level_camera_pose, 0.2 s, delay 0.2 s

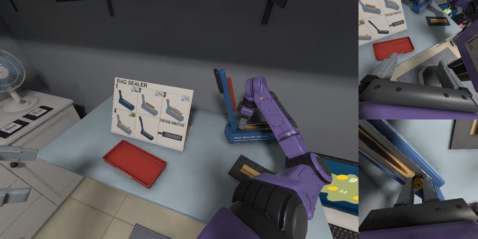R 315 513 558, 0 100 0, -53 0 -85, 24. L -314 285 165, 69 62 37, 50 -3 -87, 94. Base. Camera 1452, 0 65 76, 100 0 0
R579628389500600500447500415024 L421571291569562537550497413094 B500500500

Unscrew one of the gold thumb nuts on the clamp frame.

R579628391500600500546499411016
